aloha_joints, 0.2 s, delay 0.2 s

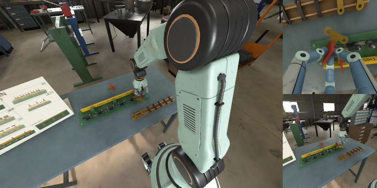R joints 2 14 112 -2 46 -48, 417 -21 107, -2 -3 -100, 67 74 -3, 2, tips 0 -13 147, 6 4 145, -6 4 145. Torso joints 261. Base. Head -28 52. Camera 39 175 643, 54 -29 -79, -47 -88 0
[0.030, 0.247, 1.959, -0.039, 0.801, -0.836, 0.01, 0.000, -0.013, 0.147, 0.006, 0.004, 0.145, -0.006, 0.004, 0.145, 0.261, 0.000, 0.000, 0.000, -0.489, 0.907]

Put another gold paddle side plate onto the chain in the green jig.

[-0.204, 0.340, 1.786, -0.081, 0.903, -1.002, 0.00, 0.000, 0.001, 0.139, -0.003, -0.008, 0.137, 0.002, -0.006, 0.139, 0.261, 0.000, 0.000, 0.000, -0.489, 0.907]
